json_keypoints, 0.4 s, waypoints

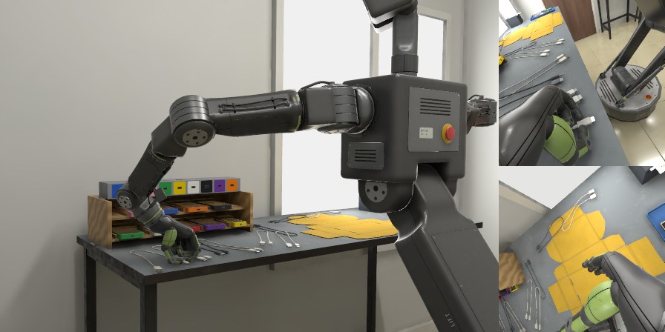R 470 -418 270, -4 91 -42, 55 -33 -77, 96, tips 15 -12 123, 21 106 124, 4 106 125, -13 107 122, -28 104 102. L 337 438 -5, -32 -1 -95, -6 100 1, 1, tips 18 -34 106, 19 -57 107, 6 -43 72, -10 -40 64, -21 -39 58. Base. Camera -733 999 303, 81 -58 -5, -58 -82 1
{"right": {"points": [474.4, -526.9, 320.6, 438.2, -398.8, 314.8, 501.8, -437.3, 225.8], "thumb": [14.9, -12.0, 123.1], "index": [21.1, 105.6, 124.2], "middle": [3.9, 106.3, 125.3], "ring": [-12.5, 106.7, 121.6], "little": [-28.2, 104.4, 102.2]}, "left": {"points": [374.7, 439.2, 109.1, 336.0, 448.2, -4.6, 337.3, 427.0, -4.8], "thumb": [17.8, -34.0, 105.7], "index": [18.5, -57.1, 107.3], "middle": [6.3, -43.5, 72.4], "ring": [-9.8, -40.1, 64.0], "little": [-21.4, -39.0, 57.8]}, "base": [0.0, 0.0, 0.000]}

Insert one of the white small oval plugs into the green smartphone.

{"right": {"points": [473.9, -526.1, 321.2, 437.6, -398.0, 315.4, 501.3, -436.6, 226.4]}, "left": {"points": [374.4, 441.8, 123.0, 335.5, 450.7, 9.4, 336.8, 430.1, 9.2], "thumb": [18.3, -41.1, 102.1], "index": [20.0, -49.1, 103.1], "middle": [6.4, -43.5, 68.4], "ring": [-9.7, -40.0, 59.8], "little": [-20.3, -40.0, 54.3]}, "base": [0.6, 0.1, 0.000]}
